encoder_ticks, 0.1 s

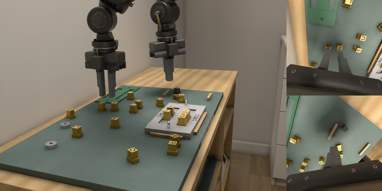R joints 103 21 -114 102 -70 11 33, 504 -168 89, -6 -1 -100, -68 -73 5, 0. L joints 101 -10 -131 55 -58 32 70, 627 26 75, 0 0 -100, -100 2 0, 23. Torso joints 741. Base. Camera 165 732 307, 42 -86 -28, -90 -43 -3
3217,2282,751,3206,1253,2175,2423,0,3195,1930,557,2673,1386,2417,2839,23,741,0,0,2048

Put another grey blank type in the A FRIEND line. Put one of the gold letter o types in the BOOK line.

3218,2284,747,3205,1254,2177,2397,0,3191,1922,548,2653,1386,2429,2832,23,741,0,0,2048
